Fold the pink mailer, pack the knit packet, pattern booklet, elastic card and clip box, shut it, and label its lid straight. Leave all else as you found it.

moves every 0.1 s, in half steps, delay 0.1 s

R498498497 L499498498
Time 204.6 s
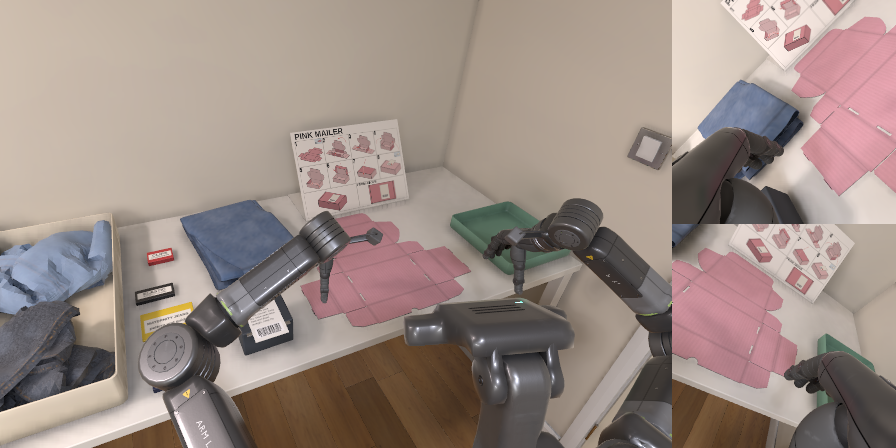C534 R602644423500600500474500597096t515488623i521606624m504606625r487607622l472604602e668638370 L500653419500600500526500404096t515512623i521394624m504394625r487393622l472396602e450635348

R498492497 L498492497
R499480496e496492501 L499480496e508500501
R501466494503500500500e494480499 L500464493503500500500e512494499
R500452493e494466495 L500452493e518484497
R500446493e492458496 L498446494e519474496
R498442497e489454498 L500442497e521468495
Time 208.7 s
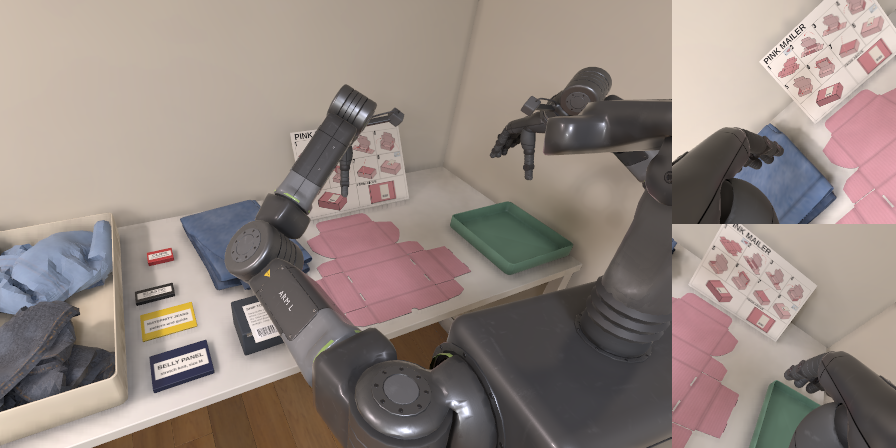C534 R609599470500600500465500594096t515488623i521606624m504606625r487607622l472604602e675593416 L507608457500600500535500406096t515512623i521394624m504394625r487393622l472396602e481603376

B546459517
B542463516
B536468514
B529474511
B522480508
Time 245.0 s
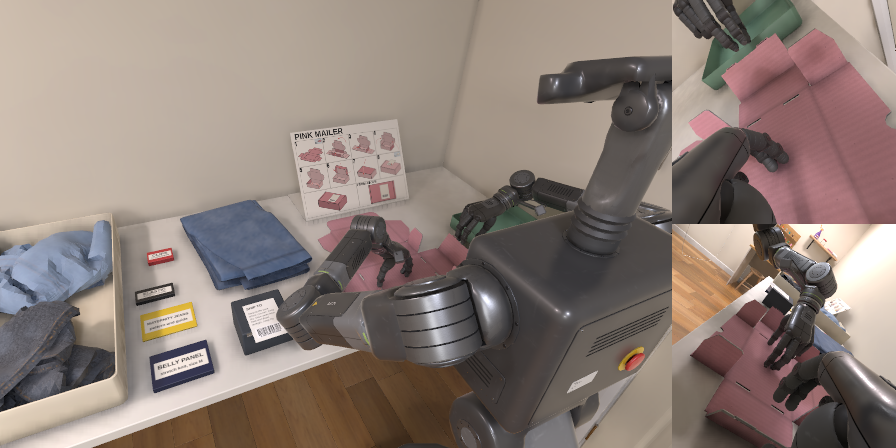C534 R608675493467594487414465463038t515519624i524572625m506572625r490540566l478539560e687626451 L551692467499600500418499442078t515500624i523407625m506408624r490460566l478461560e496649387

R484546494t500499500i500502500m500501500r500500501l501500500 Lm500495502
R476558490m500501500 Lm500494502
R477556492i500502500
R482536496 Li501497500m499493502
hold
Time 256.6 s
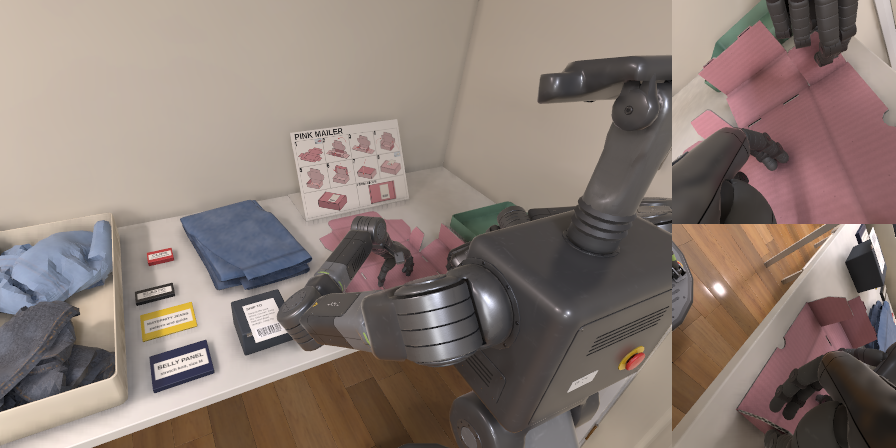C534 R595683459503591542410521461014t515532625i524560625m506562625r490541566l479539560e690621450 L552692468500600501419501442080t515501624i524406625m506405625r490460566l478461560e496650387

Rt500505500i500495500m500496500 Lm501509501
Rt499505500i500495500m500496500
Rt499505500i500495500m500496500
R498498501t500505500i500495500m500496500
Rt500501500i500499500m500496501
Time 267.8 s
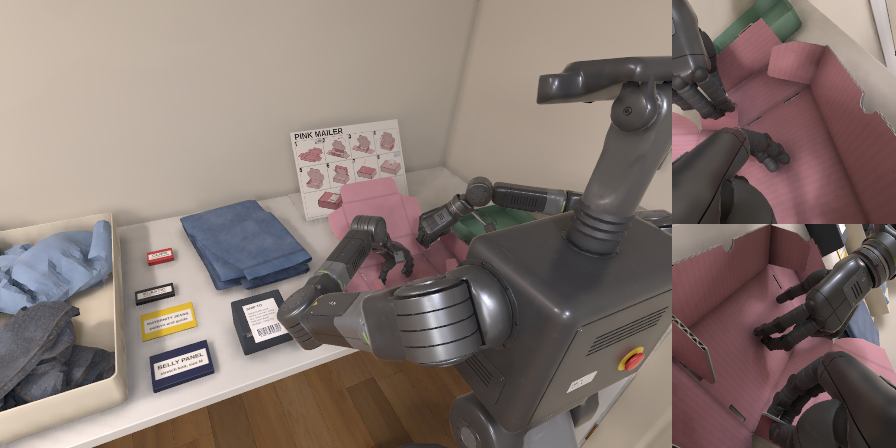C534 R578680494493592539410511459000t514539625i524552624m508551625r490541558l479539552e673624460 L552692467499600500418499443071t514494625i524408626m507408625r490459559l479460553e496649387

R504510492499502498500 Li499498500r500500503l500501503
R508518484503504500500 Lr500500502
R511524477504504502500r500501499l500501499 Lt500504499m499498501r500500502l500500502
R511528475506504501500
R511532475506504501500
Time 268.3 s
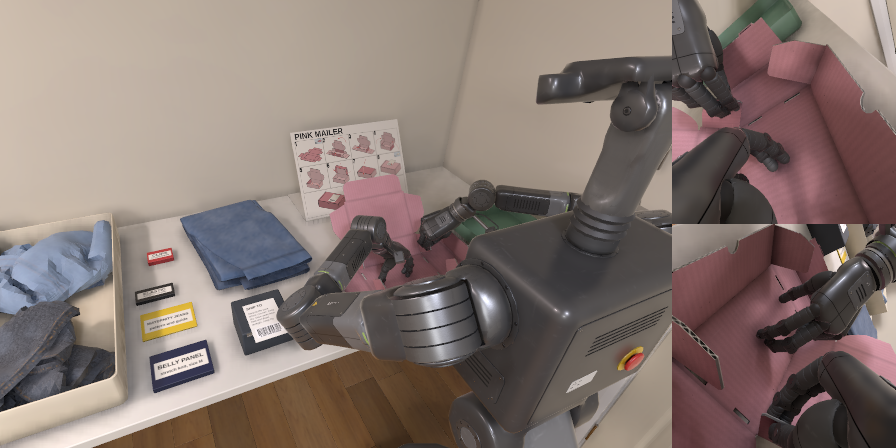C534 R579682492492591541409510461000t514539625i524552624m508551625r490542557l478541551e675625458 L552692467499600500418499443075t515497625i524407626m507407625r490459563l478461557e496649387

R511534477506502501500 Lr500500501l501500501
R508530484504500502500
hold
hold
hold
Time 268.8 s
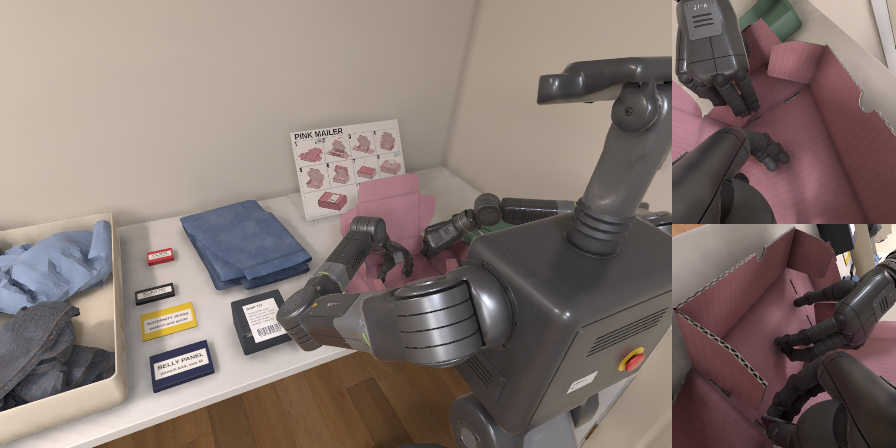C534 R581686488490588546408510462000t515539625i524552624m508551625r490542556l478541551e679627456 L552692467500600501418500443077t515499624i524407625m507407624r490459564l479460558e496650387

L494486492t500498500i500504500m500504501
L496448488495502506500t501492500i499507500m500507500
L495416486498506501500t501484500i499511500m500512499r500500497l500500498
L492404481503510493500t501479499i499512500m500512499
Rt506522491i498493497m497490494r500501499 L480410472507514485500t500501500i500501500m500501501r500501502l500501502
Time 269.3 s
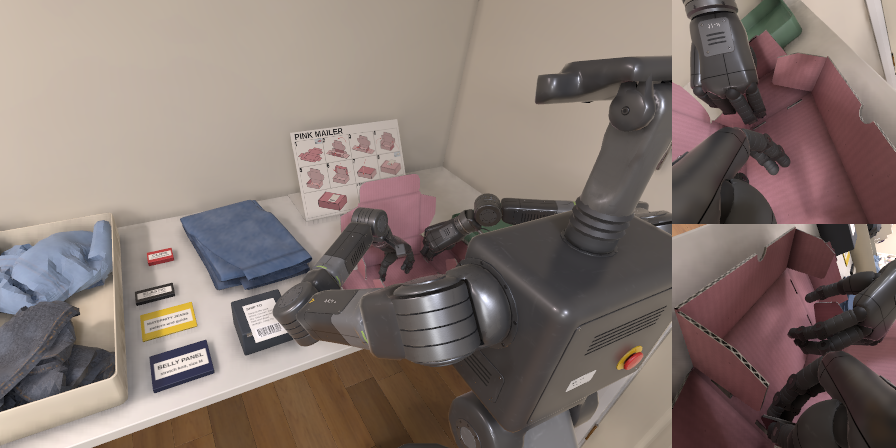C534 R581686488490588546408510462000t515539625i524552624m508551625r490542556l478541551e680627455 L551684466498600499417498444063t515491625i523414625m506414625r490459564l479460558e494647388

L473418465511518480500t499502500i501503500m500503501
L459438456513514476500t499500500i501505500m500504501
L449462448513508476500t500497500i500509500m500510500
Rm500491496 L436490440511500477500t500496500i500505500m500505500
L433510440509496481500t500496500i500504500m500505500
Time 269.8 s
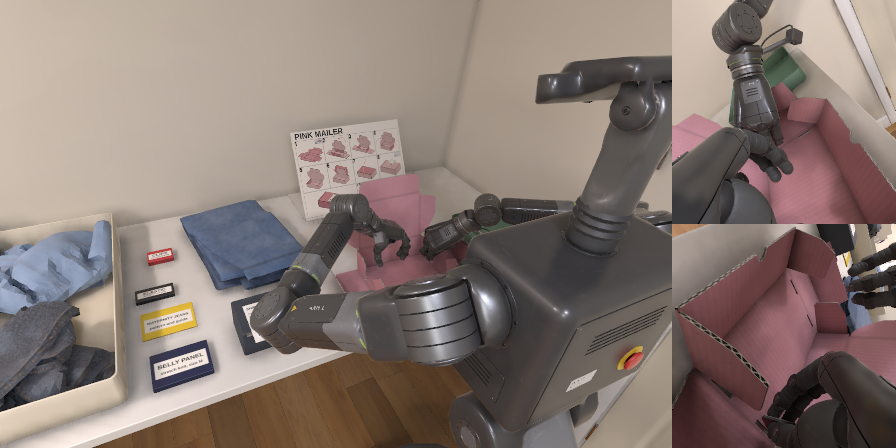C534 R581687488490588546408510462000t515539625i523552624m506551625r490543556l478541551e679627456 L544667457514599508413516454046t515484624i524423626m506423625r490460566l479461560e484645378

L453530458505494487500t500496500
L483540483t500499500m500501500
L504548499t500492499i500505499m500505499r500499499l500499499
Rt505522491m498490495 L508550504t500498500i500501500m500501500r500499500l500499500
L508550501t500499500
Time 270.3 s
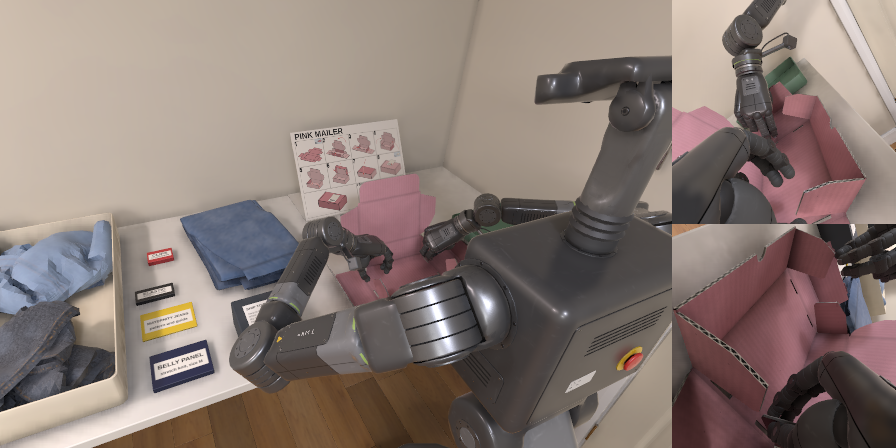C534 R581686488490588546408510462000t515539625i523553624m507551625r490543556l478541551e679627456 L536674449523597513416526452037t515480624i524428625m506428625r490460566l479461559e480649363

L506546501m500498500r500500501
L503532500i500499500
L501512502m500499500
Ll500501500
hold
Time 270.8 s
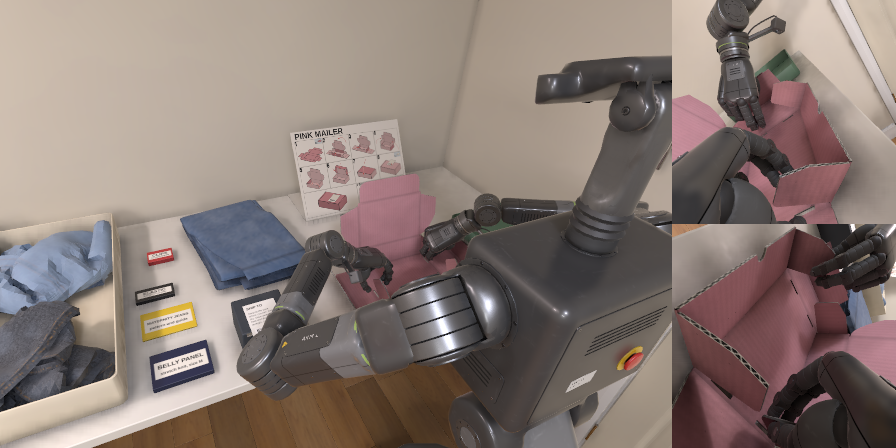C534 R581687488490588546408510462000t515539625i523553624m506551625r490543556l478541551e679627456 L537683450523597512416526452035t515478624i524428625m506428625r490460566l479460560e483652362

hold
hold
hold
L498500501
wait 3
Rt506530485i498489495m499486492
R503508500500500497500t506534482i497487494m498484491e497496502
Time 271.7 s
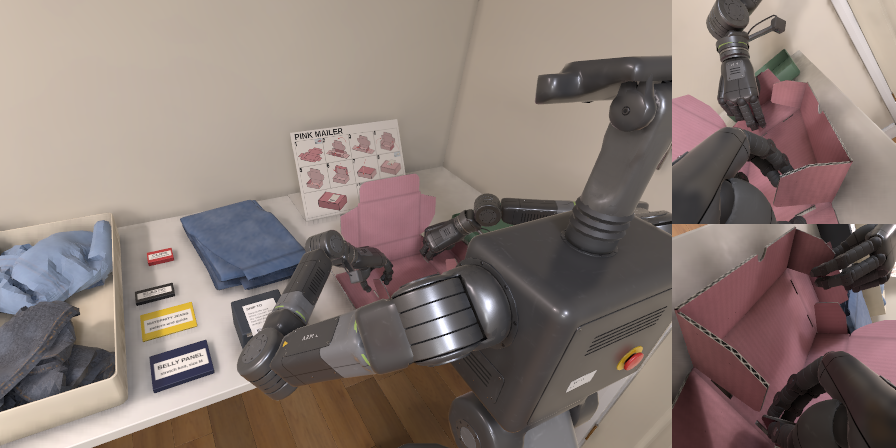C534 R581687488490588546408510462000t515539625i523553624m506551625r490543556l478541551e679627456 L537683450523597512416526452035t515478624i524428625m506428625r490460566l478461560e483652362

R503514498505500494500
R505520494511500492500m500485492 L500500500
R506528491513500491500m498484491
R504528492513500491500
R504522495
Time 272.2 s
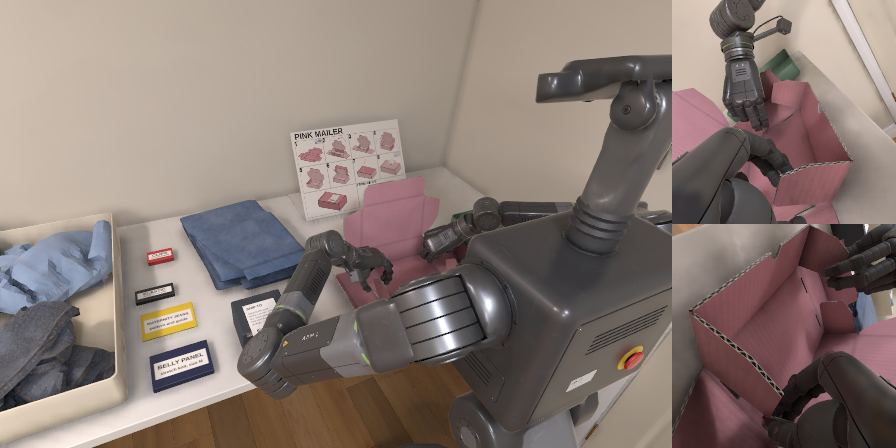C534 R582689487493586551409515462000t515540624i522553625m507551625r490543556l478541551e679627455 L537683450523597512416526452035t515478624i524428625m506428625r490460566l478461560e483652362

R504514499502500496500
hold
hold
R504508502493502497500 Lt500497500i500503500m500502500
R502506503488502496500 Lt500495500i500505500m500505500
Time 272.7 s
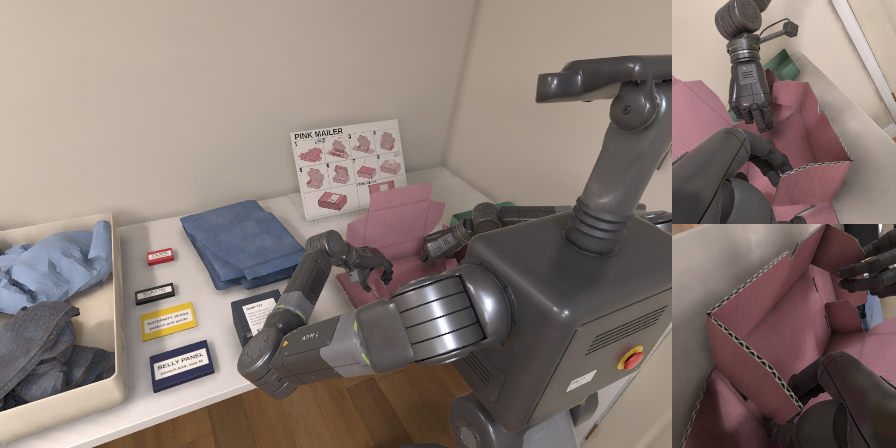C534 R582690486494584555409518462000t516540624i522553625m507551625r490543556l478541551e679628455 L537683450523597512416526452035t515478624i524428625m506428625r490460566l478461560e483652362

R502506503485502496500t504533483m498485492 Lt500495500i500505500
R502506503485502496500 Lt500495500i500505500m500505500
R503506505485504496500 Lt500496500i500505500m500505500
R503506505485504496500t505532484i498487494m499487493 Lt500496500i500505500m500505500
R503506505485504496500 L499498498t500496500i500505500m500505500
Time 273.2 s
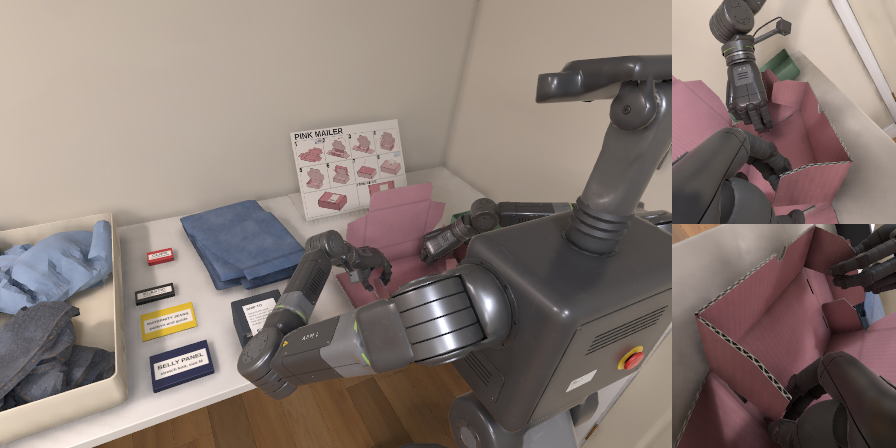C534 R582690486496589546409516461000t515540624i522553625m505551624r490543556l478541551e678627456 L537683450523597512416526452022t515472624i524435625m506434625r490460566l478461560e483652362

R503506505486502498500 Lt500496500i500505500m500505500
R502506503483502497500t503532484i498488495m497485492 Lt500496500i500505500m500505500
R502506503483502497500 Lt500496500i500506500m500505500
R502506503483504497500 Lt500496500i500506500m500505500
R502506503486504498500m499486493 Lt500495500i500506500m500505500
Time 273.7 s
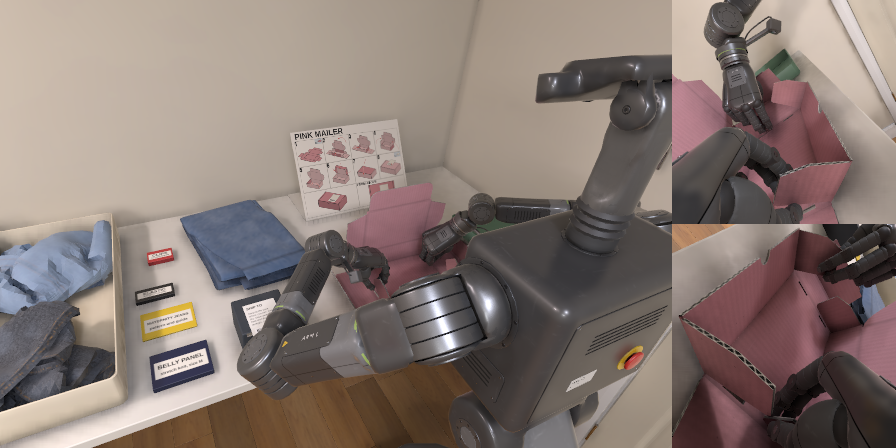C534 R582690486497593536409512461000t516540624i524553625m506551625r490543556l478541551e676627457 L537683450523597512416526452009t515466624i524443626m506442625r490460566l478461560e483652362

Lt500495500i500505500m500505500
L500500500t500495500m500505500
L499504508500502500500t500494498i499505498m500502499
L497510517497504500500t501482492i497510495m499507495r500500497l501499498
L495514521496504498500t503472486i496515493m499511492
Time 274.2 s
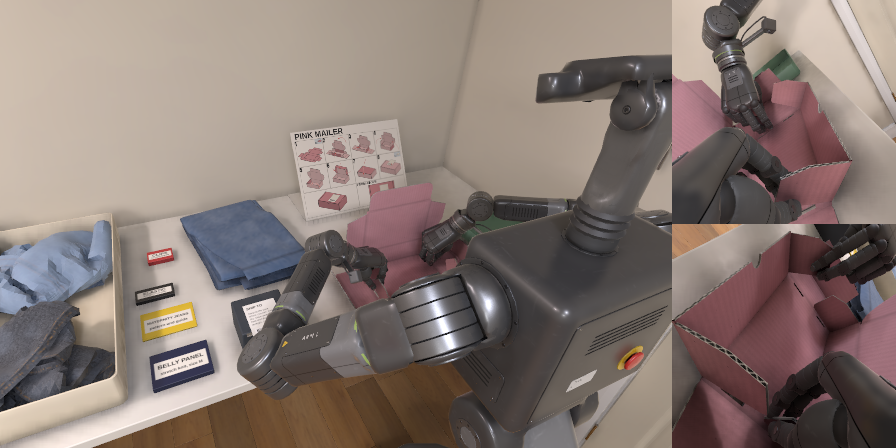C534 R582690486498595531408510462000t515540624i524553625m506551625r490543556l478541551e675627458 L537683450523597512416526453000t515462625i524448626m507448626r490460566l478461560e483652362

L494516519496504498500t503471485i495516492m499512492l501499497
R501506502 L493518517t503472486m498513492r500500497
L492524516497502500500m496513493l500500498
L492526513496502498500i491516493r500500497l500500498
L494528512496502498500t501473487i491517492r500500497l500500498
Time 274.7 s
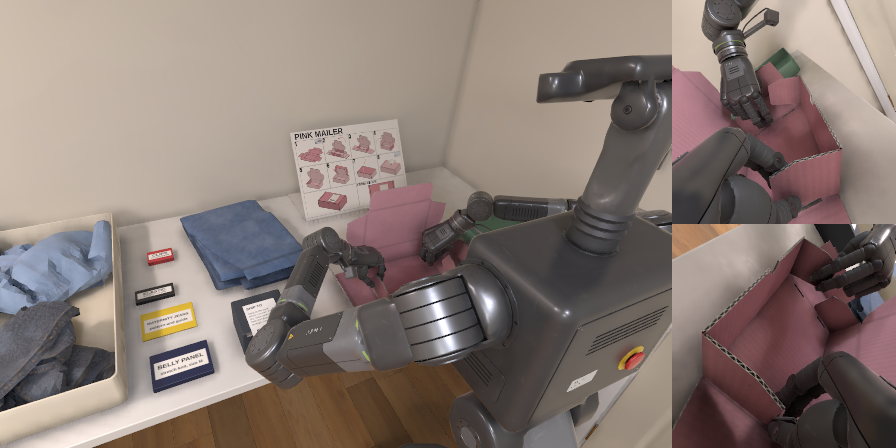C534 R582690487498595531408510462000t515540624i524553625m506551625r490543556l478541551e675627458 L536686455525596509415526454000t518460623i528448625m509448625r490460562l479460556e486652367

L493530510494502499500
L496530508494502499500m496515491r500499497l500499498
L498520504
Lt502475488i497519491l500499498
Lt503474487i498518492m500515491r499499498l500499498
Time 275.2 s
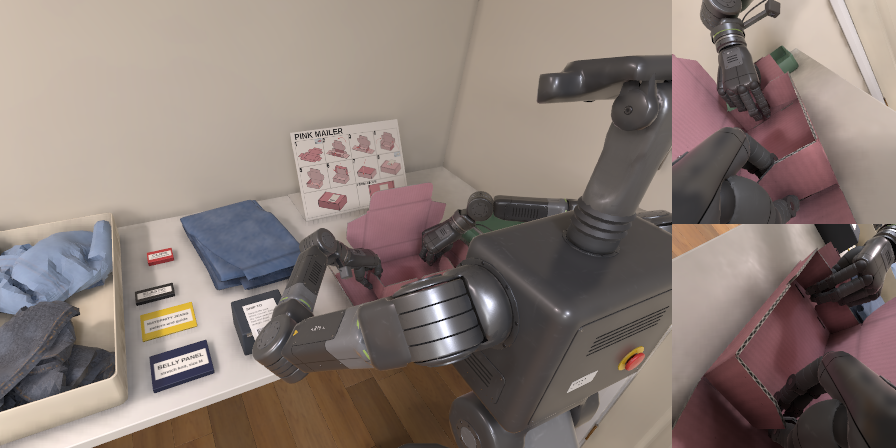C534 R582690487498595531408510462000t515540624i524553625m506551625r490543556l478541551e675627458 L535690457527596505415526455000t516458623i521447626m505447626r491459558l479459553e488653371

hold
R501506502
Rm499487494 L496516498
hold
hold
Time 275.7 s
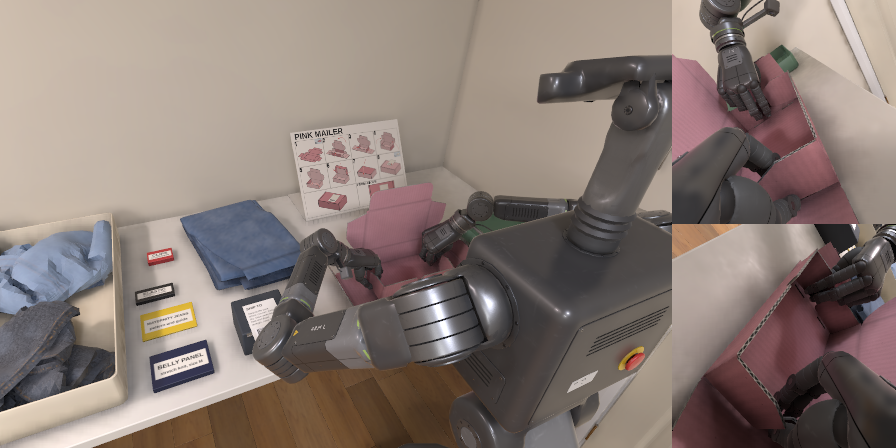C534 R582690487498595531408510462000t515540624i524553625m506551625r490543556l478541551e675627458 L535690457526596506415526455000t517459623i525447626m508447625r490458556l479459551e488653371

hold
R501504502t502520492i498492497m499492496 L498518497
Rt500503499i500499500m500498500 L498520497
R501502502t500499500i500501500m500501500
R501494502t500499500i500502500m500502500 L498522497
R502460499t500499500i500502500 L498524497
R502426496497500500500t500498500i500503500m500502500 L498526497
R504410495493500500500t500493499i500507500m500509499r500498502l500499501e511460509
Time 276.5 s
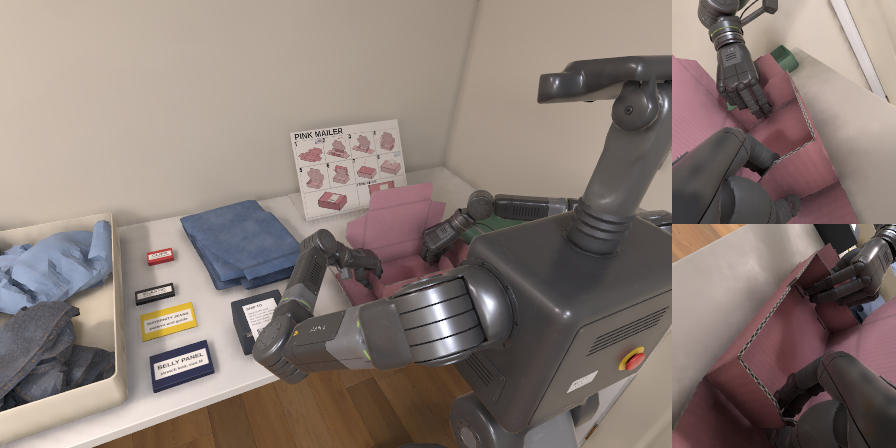C534 R583688486499595530408511462002t515537625i524555625m507554625r490543556l478541551e675626458 L535691457526596507415527455000t518459623i525447626m508447625r490458556l479459551e488653370

R505420494484502499500t500488499i500513500m499515499r500499504l500499503e507464510
R507434490477502499500t500485500i500517500m499518500r500497505l501498507e506470508
R511444487469504498500t500488500i499513500m499513501r500499506
R514450485464504498500l500499503
R516452488464504501500r500500504l500500502
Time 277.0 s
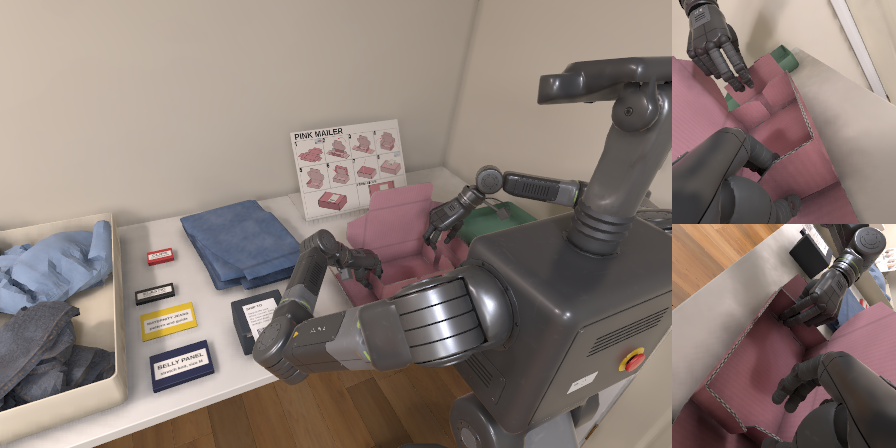C534 R585670483499599517408506462035t515522624i524572625m506572625r490540561l479539556e677618460 L535691457526596508415527455000t518459623i525447626m508447626r490458556l479459551e488653370

R531468502470502514500r500500502l500500502
R547482521479500525500r500500502
R558494530484500533500
R559494532487500536500r500500501
R559496532487500536500
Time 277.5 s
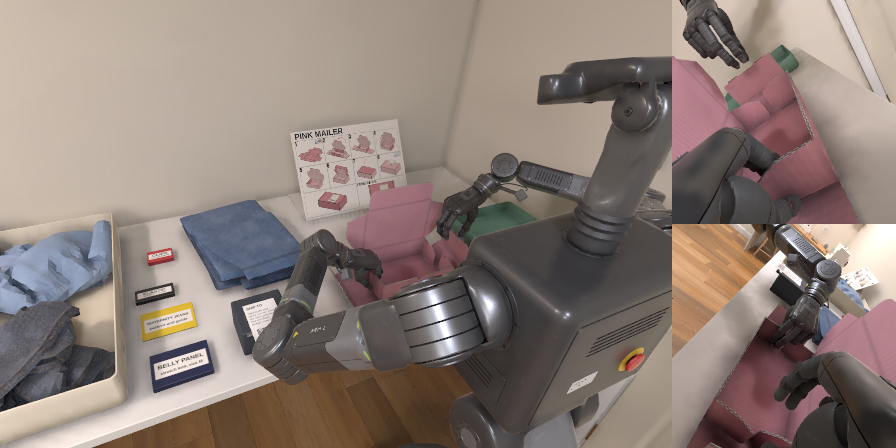C534 R593663483486599495408485464040t515520624i523574625m506574625r490540565l478539559e684618456 L535691457526596508415527455000t518459623i525447626m508447626r490458556l479459551e488653370

R558498533487500536500
R556508531485500535500
R556520531485500535500
R553538526487500534500e499528488
R546556524489500533500
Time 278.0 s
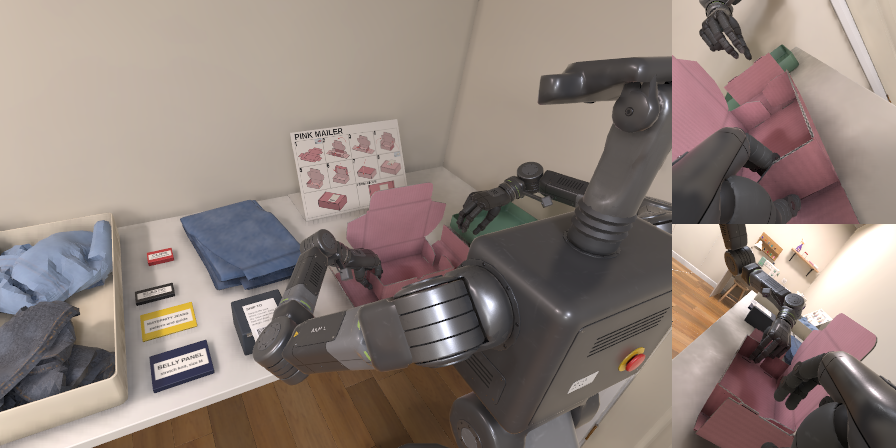C534 R607663490457589483417454467040t515519624i523574625m506574625r490540566l478539559e691623449 L535691457526596508415527455000t518459623i525447626m508447626r490458556l479459551e488653370

R529582516489500530500e464566494
R509598509490500527500e444588493
R481576494493500517500e453572492
R460536485
R450502481
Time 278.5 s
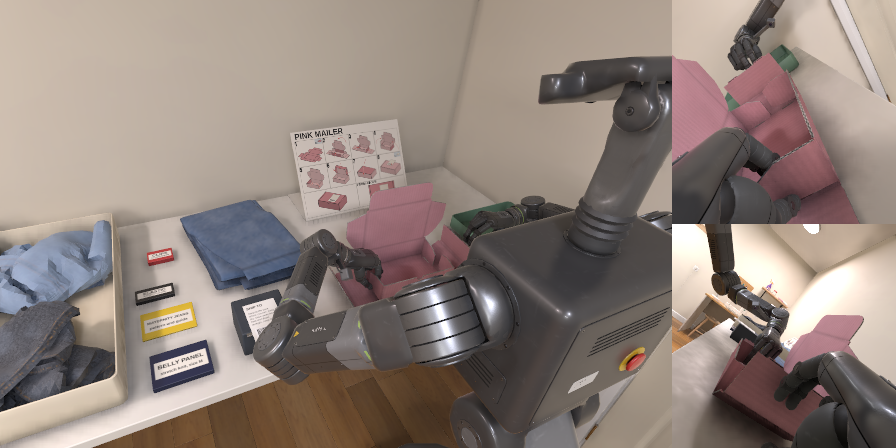C534 R612680493437574476431433473040t515519624i523574625m506574625r490540566l478539559e683637447 L535691457526596508415527455000t518459623i525447626m508447626r490458556l479459551e488653370

R449494480
R447490481
R447486481
R447484481
R447484481
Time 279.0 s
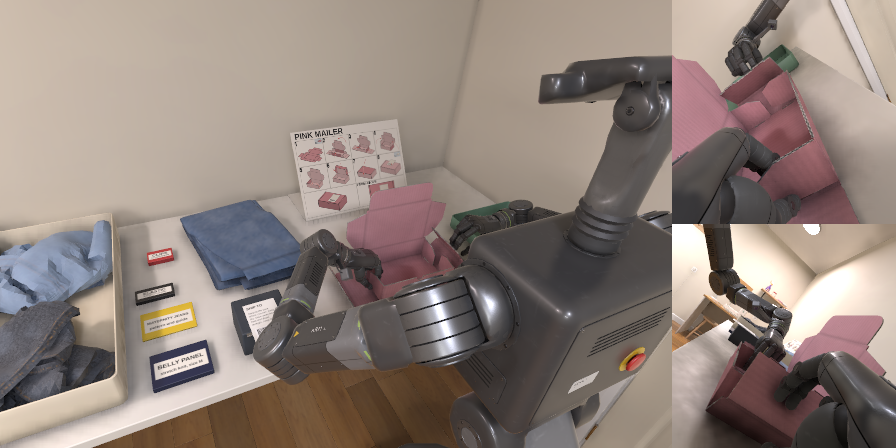C534 R600679488437574476431433473040t515519624i523574625m506574625r490540566l478539559e682640446 L535691457526596508415526455000t518459623i525447626m508447626r490458556l479459551e488653370

R447486481e493500505
R447490481e492500506
R447494481
R447502481500500497500
R459508487504500485500t500501500
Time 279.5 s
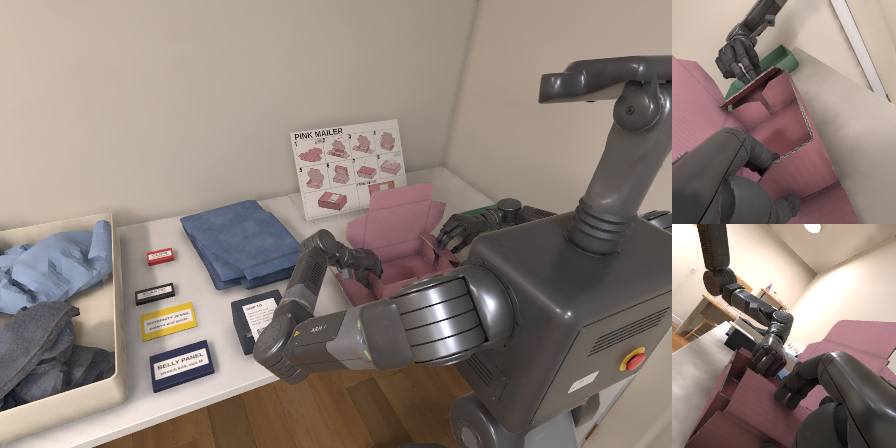C534 R588676482438574476431433473041t515518624i523574625m506574625r490540566l478539559e680640447 L535691457526596508415527455000t518459623i525447626m508447626r490458556l479459551e488653370

R473514492509500471500
R482518496513500464500
R484518494515500462500t500504500i500499500m500498500
R485516496515500462500t501509499i500497500m500496499r500500498l501500499
R488516496514500461500r500500497l501500497
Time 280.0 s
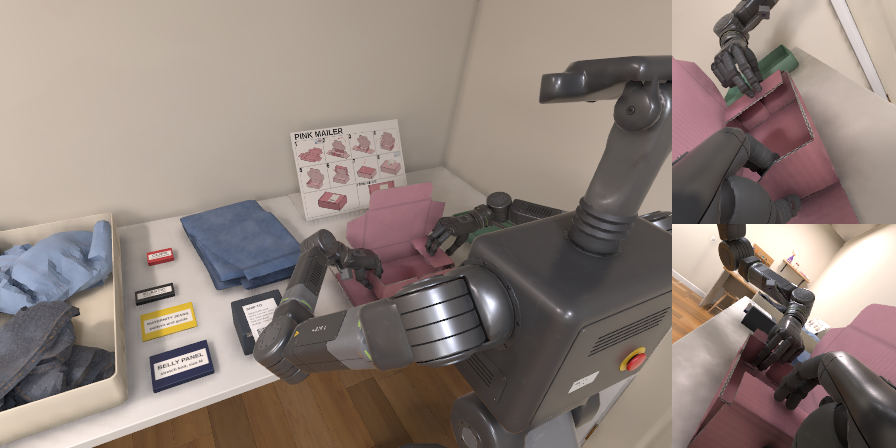C534 R583679480455588483419452468042t515517624i523574625m506574625r490540566l478539559e679637450 L535691457526596508415526455000t518459623i525447626m508447626r490458556l479459551e488653370

R489516498514500461500e486466529
R492516499512500462500m500499500r500500497e484466529
R493516500512500462500r500500497l500501498
R496514501513500464500t501505500i500501500m500501501
R497510500509500474500t500502500r500501498l500501498
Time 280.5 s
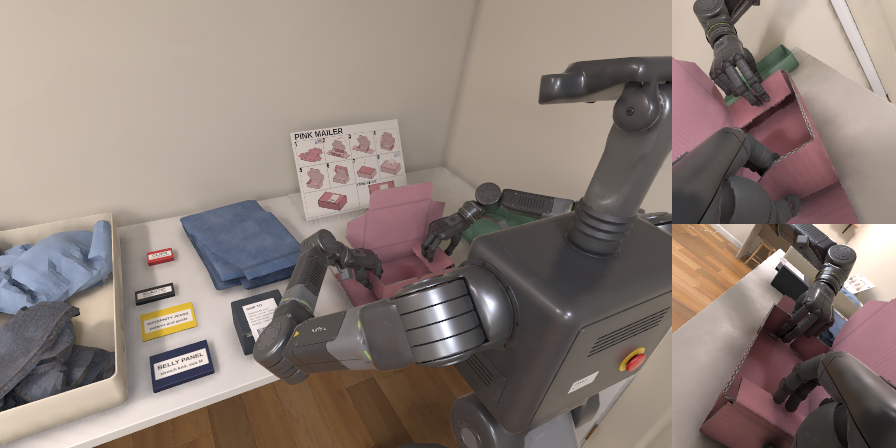C534 R583683480484599494408483464036t515520624i523571625m506571624r490540562l479539556e676629456 L535691457526596508415526455000t518459623i525447626m508447626r490458556l479459551e488653370

R498506501t500501500i500502500
Rt500499500m500501500r500501501l500500501
hold
Ri500501500r500500502l500499502
Rr500500502
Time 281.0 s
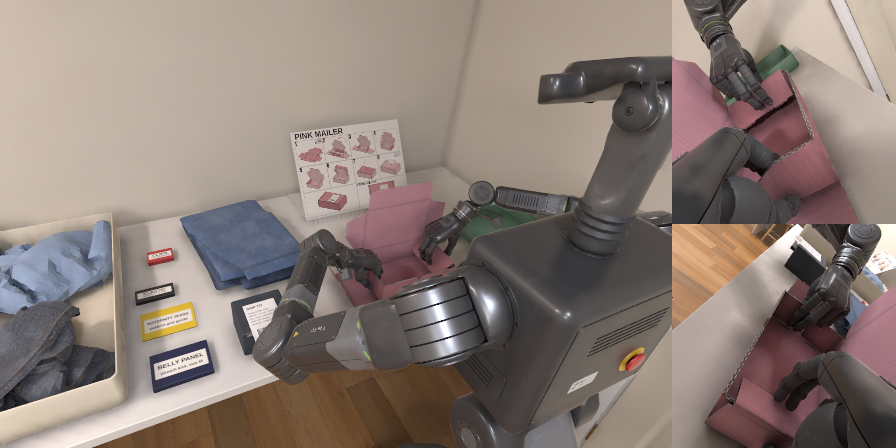C534 R583683480495600498407494463038t515520624i523573625m506573625r490541561l479540555e674627458 L535691457526596508415527455000t518459623i525447626m508447626r490458556l479459551e488653370

R501506504500498497500t501506500i500498500m500497500l501500501
R497510507502494496500
R497512507503492493500
R497510507503494493500t500503499
R497510507504498488500
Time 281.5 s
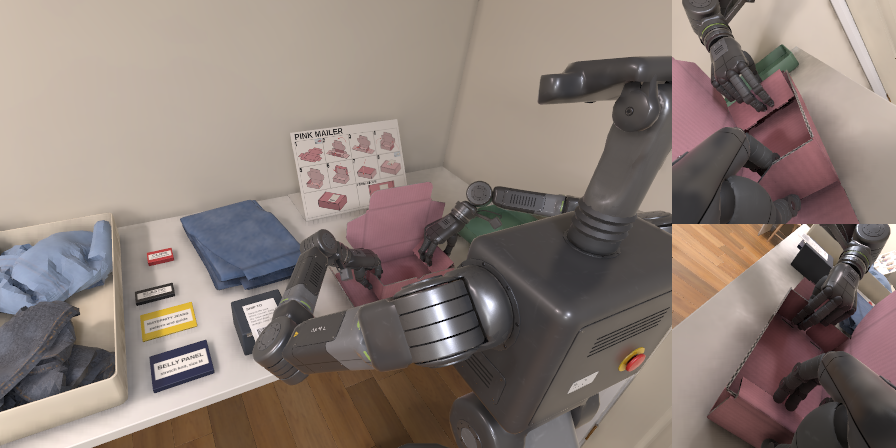C534 R583685481497600499408497460034t516523624i524572625m506572625r491541563l479540557e673627459 L535691457526596508415527455000t518459623i525447626m508447626r490458556l479459551e488653370

R498512504507500483500t500505499i500496500m500495500
R498512504510500473500 L498524497
R500512503513500466500
R500510503517500461500
R502512503518500460500
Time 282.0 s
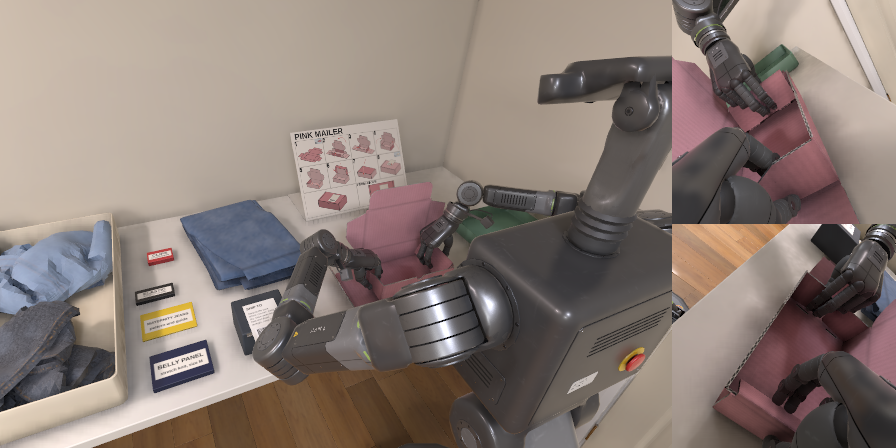C534 R583686481515599507410517460028t516526624i524569625m506570625r491541563l479540557e667625462 L535691457526596508415526455000t518459623i525447626m508447626r490458556l479459551e488653370

R503512505517500461500
R506510505513500464500
R507508507512502472500
hold
Rt500502500
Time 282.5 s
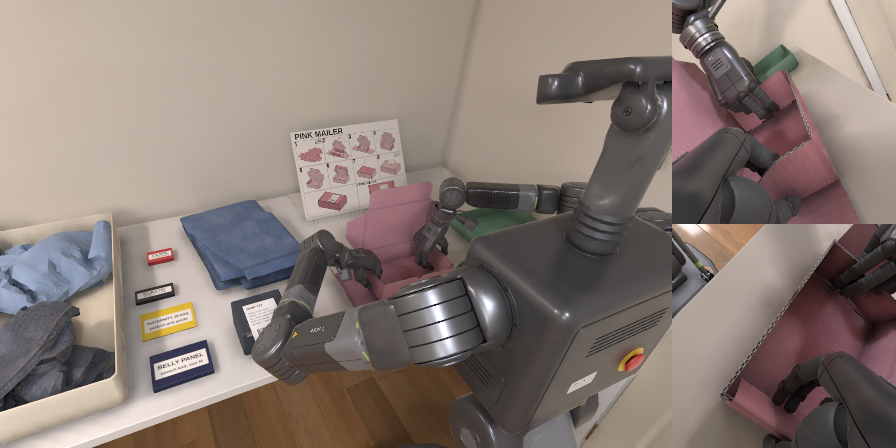C534 R584687481540590518418544464027t516527624i524569625m507570625r491541563l479540557e657622465 L535691457526596508415527455000t518459623i525447626m508447626r490458556l479459551e488653370

R507506507
hold
hold
R506500505498500501500
R506496505494500509500t500499500i500501500m500499500r500499501l500500501
R510492507489500520500t499494500i500504500m500503500r499500502l500500502
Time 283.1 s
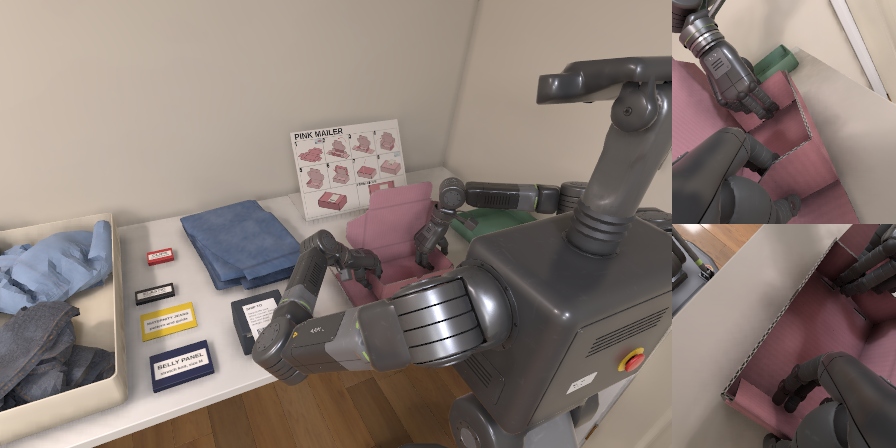C534 R584687481539590518417543464027t516527624i524569625m507571625r491541563l479540557e657622466 L535691457526596508415527455000t518459623i525447626m508447626r490458556l479459551e488653370

R513488508486500529500t499490501i500506500m500505500e550500487
R513488508484500536500i500505500m500504500r500500502l500500502e556502482
R513490508483500539500i500503500m500503500l500499501
R511494509483500539500
R511498509485500538500m499500499
